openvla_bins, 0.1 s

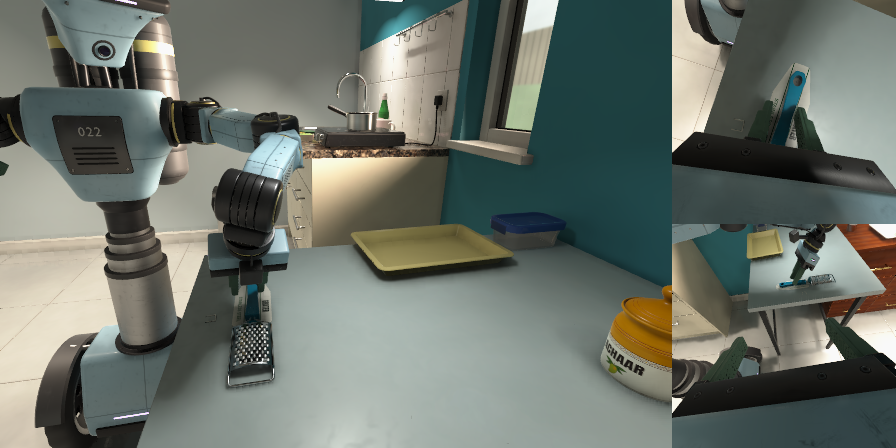R -538 -79 486, 83 46 32, 23 23 -94, 110. L -150 105 570, -21 65 73, 95 -6 32, 32. Camera 328, 2 -94 -34

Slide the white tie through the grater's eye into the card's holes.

128 128 128 128 128 128 255 125 126 126 125 114 125 73
